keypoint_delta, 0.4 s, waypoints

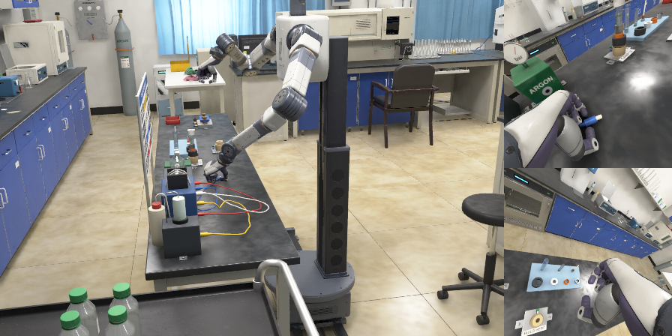R -233 391 2487, 0 100 0, -91 0 41, 12, tips 17 28 107, 18 66 108, 6 44 74, -10 40 66, -21 39 60. L -170 729 2019, 10 94 33, 96 0 -28, 12, tips 17 -28 106, 17 -66 108, 7 -43 74, -10 -40 66, -22 -39 60. Base. Camera 725, -1 32 95, 100 3 0

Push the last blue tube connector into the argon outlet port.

R500500500t500500500i500500500m500500500r500500499l500500500 L500501500492501503509501498t500495500i501509500m500500500r500500500l500500500
